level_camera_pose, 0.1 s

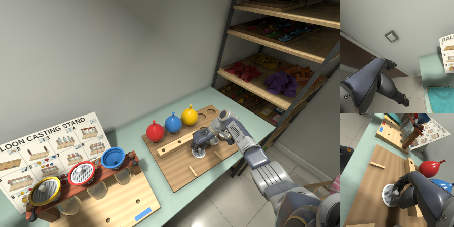R 157 701 437, 0 100 0, -98 0 -19, 13, tips 15 32 124, 24 60 126, 6 60 125, -10 40 66, -21 39 59. L -693 302 -45, 1 100 0, 87 0 -49, 96, tips 15 12 123, 21 -106 124, 4 -106 125, -13 -107 122, -28 -104 102. Base. Camera 1547, 0 70 71, 100 0 0
R539675359500600500402500481013t500500500i500500500m500500500r500500500l500500500 L327576239501600500587500451096t500500500i500500500m500500500r500500500l500500500 B500500500

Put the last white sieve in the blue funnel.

R539675359500600500402500481004t500505500i500494500m500495500l500500499
